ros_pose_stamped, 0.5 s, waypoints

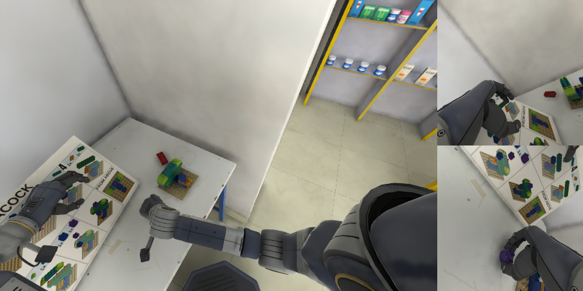R 396 131 19, 26 -21 -94, 62 78 0, 26, tips 15 24 124, 24 64 126, 6 66 125, -10 40 63, -21 40 58. L 440 309 216, 54 -21 -82, -76 29 -58, 45, tips 15 -17 124, 23 -77 125, 6 -77 125, -10 -40 66, -21 -39 60. Base. Head -15 50. Camera 106 -19 710, 61 -17 -77, -27 -96 0
right_pose: {position: {x: 0.3963, y: 0.1310, z: 0.0194}, orientation: {x: 0.326, y: 0.930, z: -0.057, w: 0.159}}
right_gripper: {position: 0.0256}
right_thumb: {thumb_x: 0.0149, thumb_y: 0.0243, thumb_z: 0.1243}
right_index: {index_x: 0.0237, index_y: 0.0639, index_z: 0.1255}
right_middle: {middle_x: 0.0060, middle_y: 0.0659, middle_z: 0.1251}
right_ring: {ring_x: -0.0097, ring_y: 0.0404, ring_z: 0.0634}
right_little: {little_x: -0.0210, little_y: 0.0396, little_z: 0.0575}
left_pose: {position: {x: 0.4400, y: 0.3086, z: 0.2157}, orientation: {x: -0.542, y: 0.784, z: -0.250, w: 0.172}}
left_gripper: {position: 0.0455}
left_thumb: {thumb_x: 0.0150, thumb_y: -0.0166, thumb_z: 0.1241}
left_index: {index_x: 0.0234, index_y: -0.0769, index_z: 0.1252}
left_middle: {middle_x: 0.0059, middle_y: -0.0773, middle_z: 0.1250}
left_ring: {ring_x: -0.0098, ring_y: -0.0399, ring_z: 0.0658}
left_little: {little_x: -0.0211, little_y: -0.0393, little_z: 0.0596}
base: {forward: 0.0000, left: 0.0000, turn_left: 0.000}
head: {pan: -0.270, tilt: 0.879}

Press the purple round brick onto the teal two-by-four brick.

right_pose: {position: {x: 0.3977, y: 0.1302, z: 0.0704}, orientation: {x: 0.329, y: 0.929, z: -0.053, w: 0.159}}
right_gripper: {position: 0.0105}
right_thumb: {thumb_x: 0.0159, thumb_y: 0.0375, thumb_z: 0.1213}
right_index: {index_x: 0.0228, index_y: 0.0564, index_z: 0.1235}
right_middle: {middle_x: 0.0060, middle_y: 0.0612, middle_z: 0.1231}
right_ring: {ring_x: -0.0097, ring_y: 0.0403, ring_z: 0.0585}
right_little: {little_x: -0.0211, little_y: 0.0402, little_z: 0.0535}
left_pose: {position: {x: 0.4402, y: 0.3085, z: 0.2155}, orientation: {x: -0.542, y: 0.784, z: -0.250, w: 0.172}}
left_gripper: {position: 0.0457}
left_thumb: {thumb_x: 0.0143, thumb_y: -0.0170, thumb_z: 0.1241}
left_index: {index_x: 0.0234, index_y: -0.0766, index_z: 0.1251}
left_middle: {middle_x: 0.0059, middle_y: -0.0770, middle_z: 0.1250}
left_ring: {ring_x: -0.0099, ring_y: -0.0408, ring_z: 0.0653}
left_little: {little_x: -0.0209, little_y: -0.0393, little_z: 0.0597}
base: {forward: -0.0001, left: 0.0001, turn_left: 0.000}
head: {pan: -0.268, tilt: 0.879}
